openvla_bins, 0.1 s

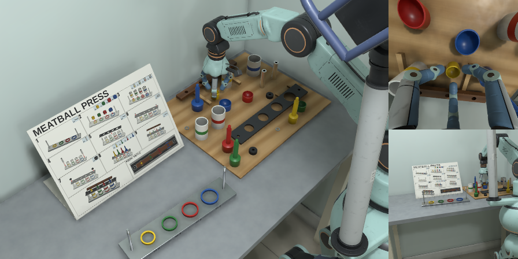R 75 -146 1625, 0 69 72, -91 29 -28, 40, tips 0 -28 147, 24 14 147, -24 14 147. Base. Camera 1128, 0 -69 -73

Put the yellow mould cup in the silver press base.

128 131 131 128 128 128 71 128 128 128 128 128 128 128 128 128 128 128 128
